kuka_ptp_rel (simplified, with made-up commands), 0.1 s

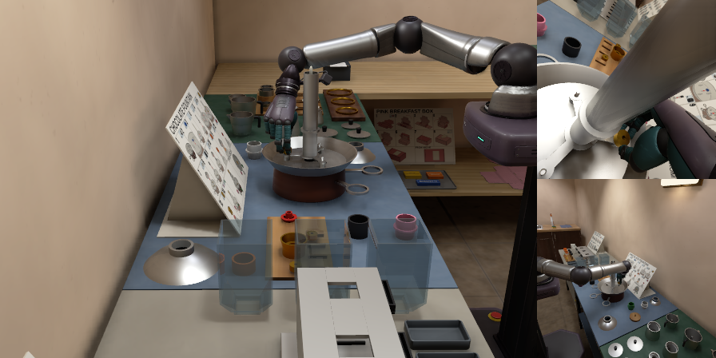R joints 57 85 80 74 -48 64 -68, 603 -88 120, 0 0 -100, 30 95 0, 13, tips 9 33 123, 25 62 125, 5 60 124, -10 43 56, -22 42 51. Torso joints 689. Base. Camera 658 1361 642, 0 -92 -39, -100 1 -1

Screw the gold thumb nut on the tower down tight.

PTP_REL {A1 0.08, A2 -0.15, A3 -0.04, A4 0.25, A5 -0.11, A6 -0.24, A7 0.22}
GRIP(0.4)
SET_thumb({thumb_x -7.0, thumb_y -13.6, thumb_z 5.0})
SET_index({index_x 2.1, index_y 8.3, index_z 2.6})
SET_middle({middle_x -0.1, middle_y 6.0, middle_z 2.5})
